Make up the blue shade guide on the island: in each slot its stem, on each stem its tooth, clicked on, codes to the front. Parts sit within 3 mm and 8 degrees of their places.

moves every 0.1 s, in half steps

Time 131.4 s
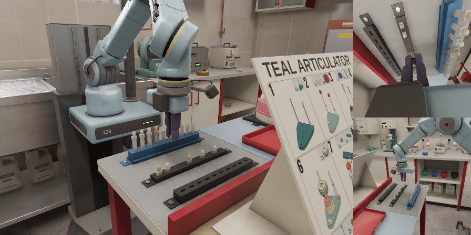C519 R497551370500600500439500580007e481463441

R482486560
R480494568
R480498571
R481502567
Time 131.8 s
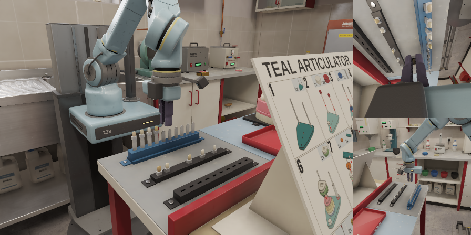C519 R493549384500600500439500579007e478454452

R485514549
R491526529
R497530514
R497524505
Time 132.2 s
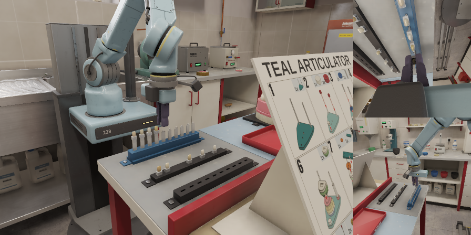C519 R491554392499600500439499579007e477452455

R500514500
hold
hold
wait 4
R500502500
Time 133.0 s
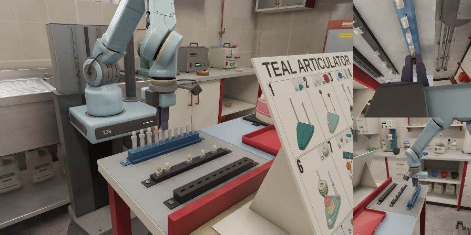C519 R491555392499600500439499579007e478453454

R500504500
R500508500
R500508500
R500510500
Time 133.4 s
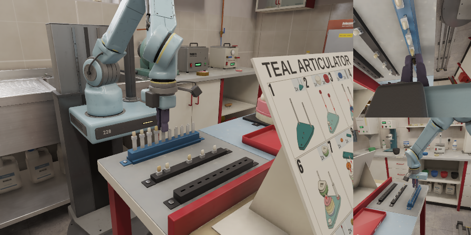C519 R491557392499600500439499579007e479453454

R500510500
R500512500
R500516500
hold
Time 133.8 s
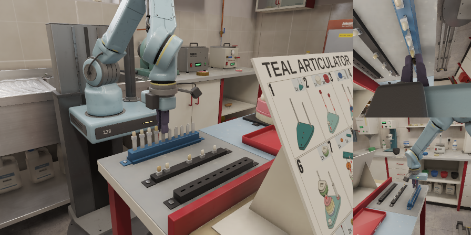C519 R491558392500600500439500579007e479454453

hold
R500508500
R500504500
R500502500
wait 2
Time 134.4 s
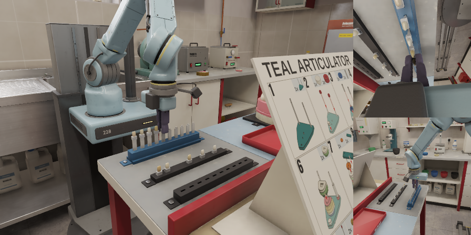C519 R491558392499600500439499579007e479454453

R499502502500500500510
hold
R500502500
hold
hold
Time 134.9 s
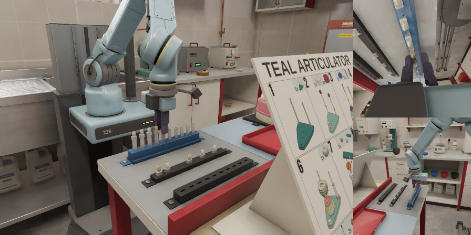C519 R491558392499600500439499579017e479454453

hold
R501484498
R504470497
R509460496
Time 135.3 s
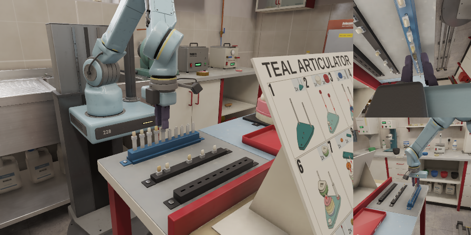C519 R491553392499600500439500579017e478453454

R517464493
R540476489
R565490485
R583500480
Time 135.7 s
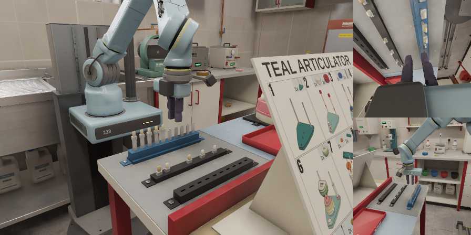C519 R502549389499600500439499579017e480454455

R590500480
R580504481
R567510484
R552520487
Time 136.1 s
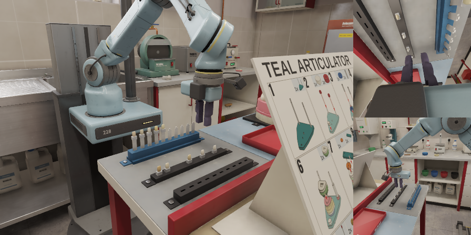C519 R518550385499600500439499579017e489462453

R541530490
R529544493
R516550495
R506542497
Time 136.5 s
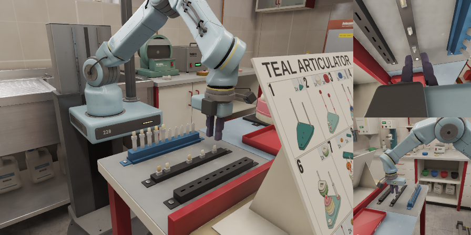C519 R524559384499600500439499579017e494470449

R501528498
R500514500
hold
hold
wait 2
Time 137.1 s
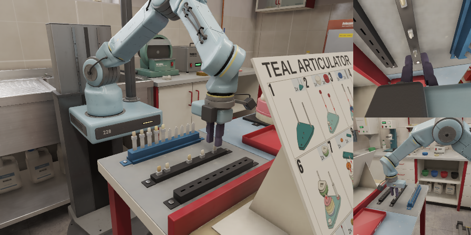C519 R524562383499600500439500579017e495471448

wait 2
R499510502
R499518502
R499524502
R499524502
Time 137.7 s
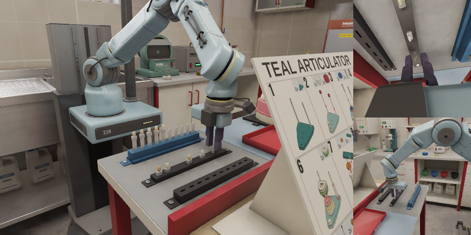C519 R524566384499600500439499579017e496473448

R499518502
R499512502
hold
hold
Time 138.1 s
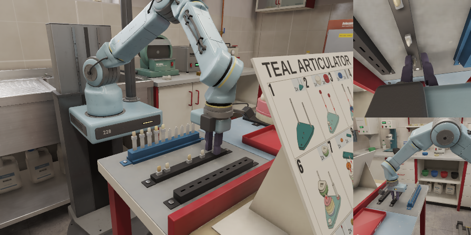C519 R523568384499600500439500579017e496474448

R500502500500500500483
hold
hold
hold
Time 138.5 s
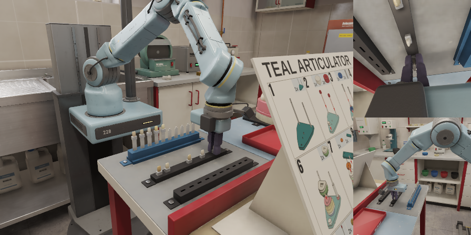C519 R523568384500600500439500579008e496474448

hold
hold
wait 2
R500482500
R497462501
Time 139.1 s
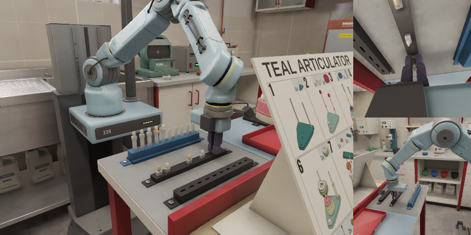C519 R523567384499600500439499579007e496473448

R495444502e490474519
R491440504
R483446507
R472452510
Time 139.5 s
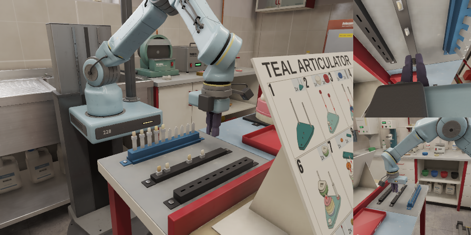C519 R522557385500600500439500579007e493467452

R460464515
R449474520
R435486524
R429494528
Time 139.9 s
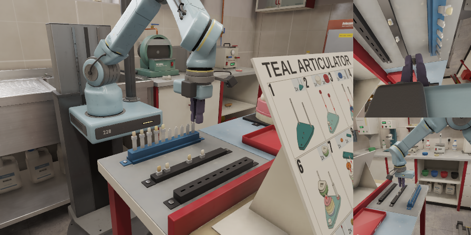C519 R510549389500600500439500579007e486458456

R429498528
R434502526
R452514518
R469526511
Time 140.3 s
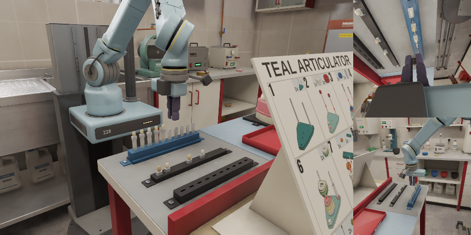C519 R497550395500600500439500579007e479451458

R486530504
R496524503
R500514500
hold
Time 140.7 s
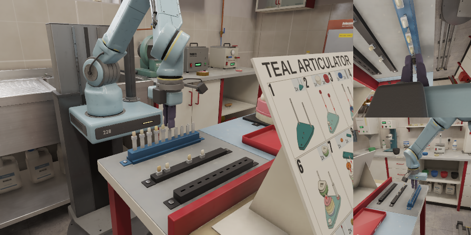C519 R495555395499600500439499579007e480453457

hold
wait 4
R500502500
R500504500
R500508500
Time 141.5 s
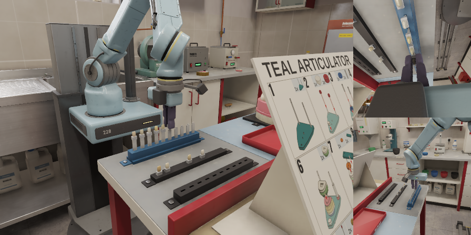C519 R495556395499600500439500579007e480453457

R499508502
R499510502
R500510500
R500512500
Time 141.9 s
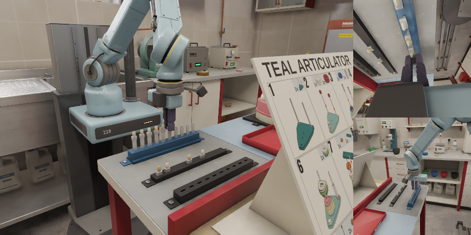C519 R495557395500600500439500579007e481454456

R500516500
hold
hold
R499508502
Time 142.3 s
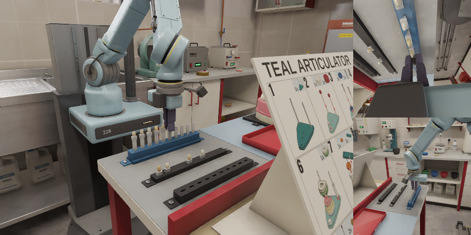C519 R495558395500600500439500579007e481454456

R499504502
R500502500
hold
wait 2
R500502500500500500510
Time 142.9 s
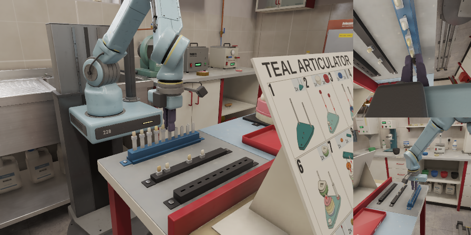C519 R495558395500600500439500579007e481454456

hold
hold
hold
hold
hold
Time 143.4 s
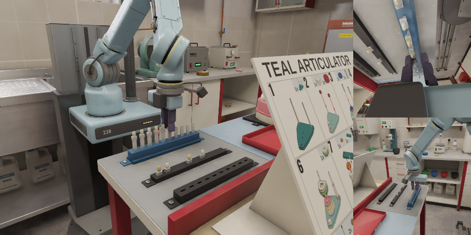C519 R495558395500600500439500579017e481454456

R501484498
R502468496
R500460491
R498462478
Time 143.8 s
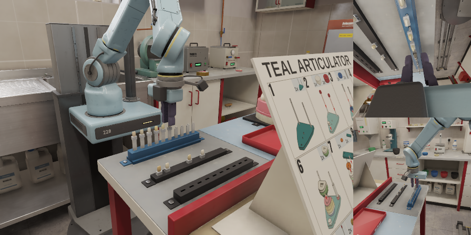C519 R495553395500600500439500579017e479452457

R494476452
R492490426
R491500407
R488502403
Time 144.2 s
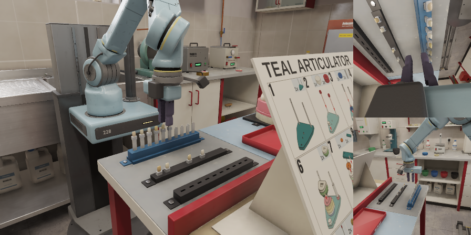C519 R493549380499600500439499579017e479456449

R489504410
R492508426
R492516442
R493528453
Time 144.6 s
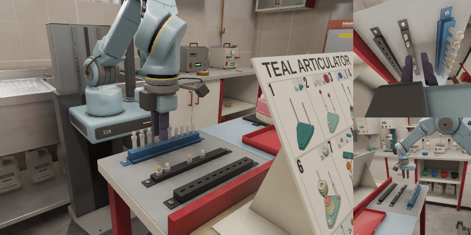C519 R491551363499600500439499579017e479465436

R497544467
R500552479
R498546490
R499532497
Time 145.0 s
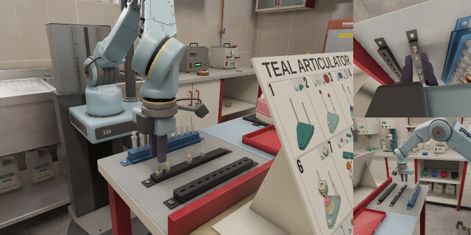C519 R490560358499600500439499579017e480472430

R499516502
hold
hold
hold
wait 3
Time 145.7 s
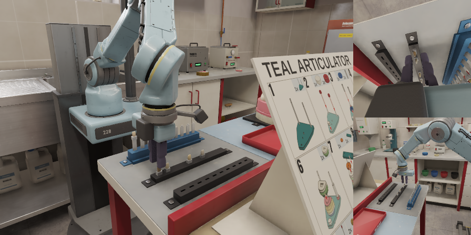C519 R490563358499600500439500579017e480472429

R500508500
R500518500
R500524500
R499524502
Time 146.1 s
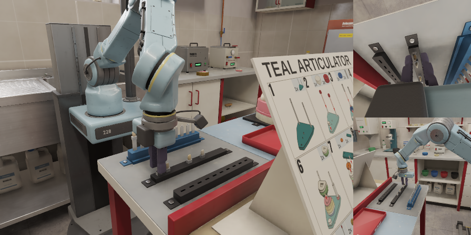C519 R490566358499600500439500579017e481474428

R498520504
R498512504
hold
hold
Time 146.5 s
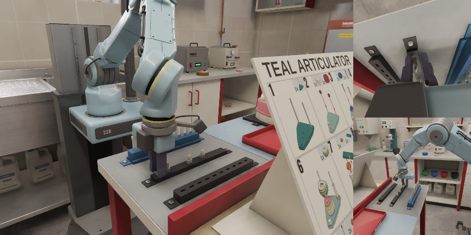C519 R490568359500600500439500579017e481475428

R498502499500500500483
hold
hold
hold
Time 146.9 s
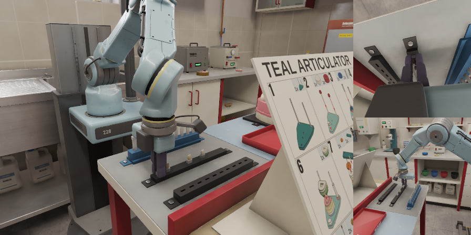C519 R490568359500600500439500579007e481475428

hold
hold
R500482500
R500462500
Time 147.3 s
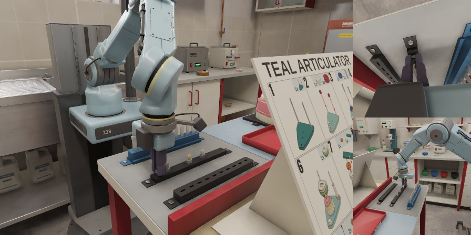C519 R490566359500600500439500579007e481474428

R501444503
R501440507
R505444516
R507452526
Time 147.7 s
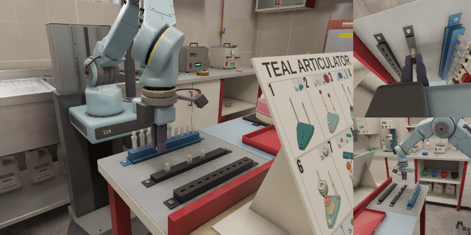C519 R491554361500600500439500579007e479468433

R509466539
R511476551
R515486567
R517494579
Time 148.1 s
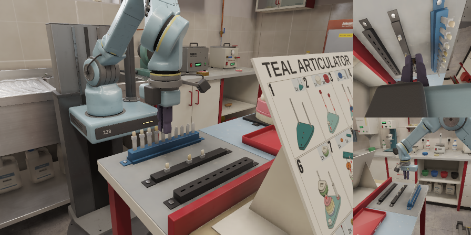C519 R493549374500600500439500579007e479460442

R519498587
R521500593e508470570
R519500587e507474565
R515504574e501478550
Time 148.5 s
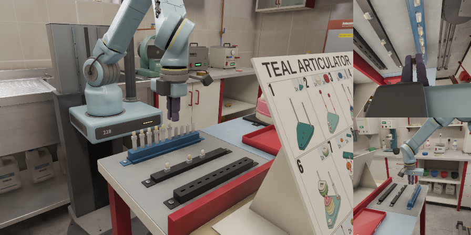C519 R497549391500600500439500579007e480453457

R510514550e503490529
R506526531e508502511
R504530514e510508498
R502526505e510508494
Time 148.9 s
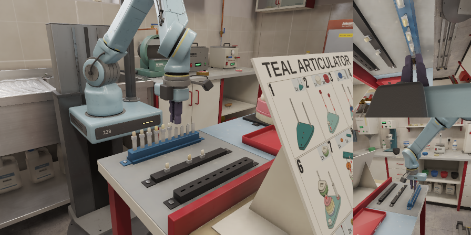C519 R499554399500600500439500579007e481452460

R500514500e506506494
Re501502498
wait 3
R500500500
hold
hold
R500502500
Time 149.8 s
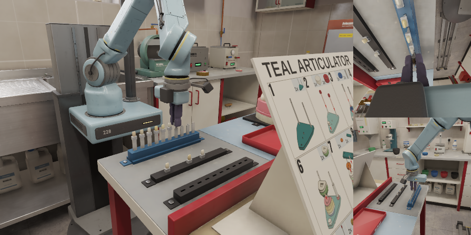C519 R499555399500600500439500579007e482453460

R500504500
R500508500
R500508500
R500510500
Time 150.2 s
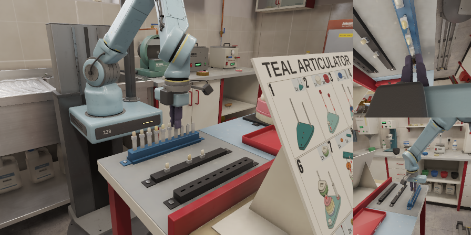C519 R499557399500600500439500579007e482454459

R500510500
R500512500
R500516500
hold
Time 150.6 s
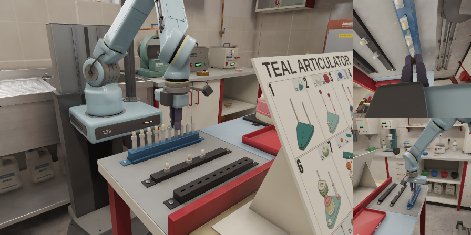C519 R499558399500600500439500579007e483454459

hold
R499508502
R499504502
R500502500
hold
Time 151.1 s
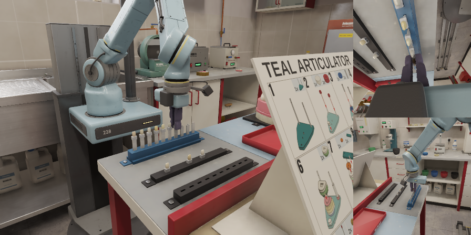C519 R499558399500600500439500579007e482454459

hold
hold
R500502500499500502510
hold
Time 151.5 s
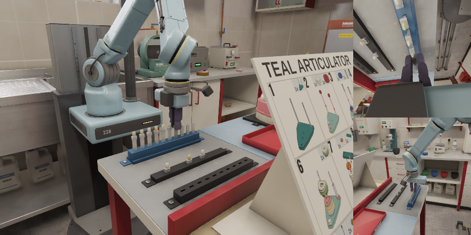C519 R499558399499600500439500579015e483454459

hold
hold
hold
hold
R501484498
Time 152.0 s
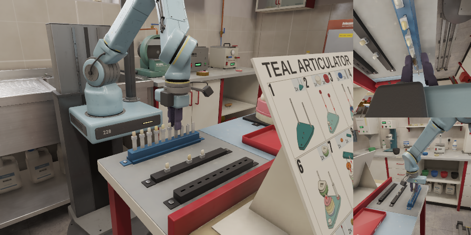C519 R499557399499600500439500579017e483454459

R502466496
R504460488
R508462477
R515478449
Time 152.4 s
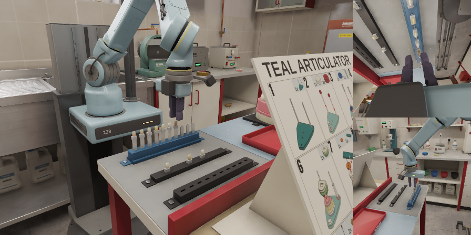C519 R501549395499600500439500579017e481452460

R521492425
R523504417
R522506424
R519516435
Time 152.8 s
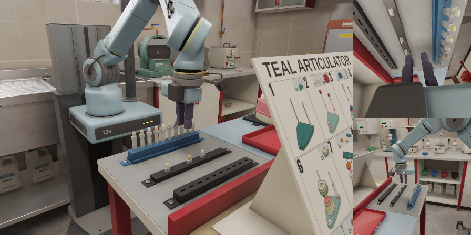C519 R505550378499600500439499579017e485461449

R515528449
R511542467
R507552479
R503546490
